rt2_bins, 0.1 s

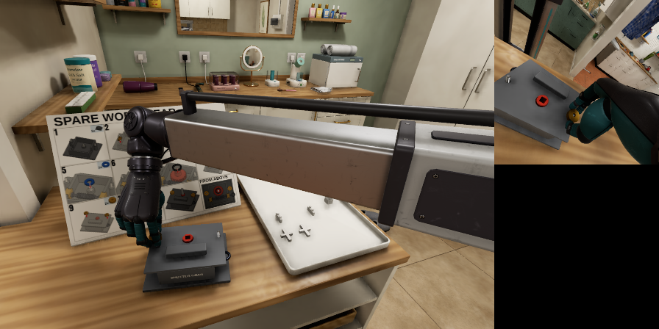R 318 674 910, 0 0 -100, -99 -12 0, 22, tips 15 27 122, 24 63 123, 6 63 123, -9 31 78, -19 32 71. Base. Camera -37 476 1297, 87 3 -50, 6 -100 4

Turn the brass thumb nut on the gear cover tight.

0 128 128 128 128 128 107 202 128 131 128 128 126 127 128 128 128 128 128 128 128 128 128 128 128 128
